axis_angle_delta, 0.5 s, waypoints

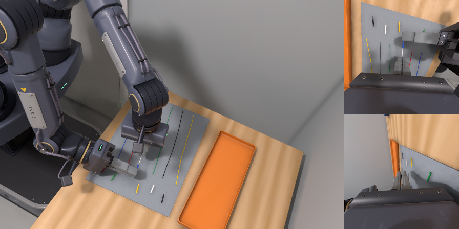R 553 -130 48, 92 21 -34, -33 -8 -94, 3. L 549 -65 54, 2 -8 -100, -98 -20 0, 1. Camera 727 -436 818, -17 56 -81, 89 44 11

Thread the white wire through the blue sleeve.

right rotation: 0.95 0.06 0.32 0.1; gripper: 0.5
left position: 0.3 -1.5 0.1; rotation: 0.98 0.20 0.01 2.1; gripper: 0.5
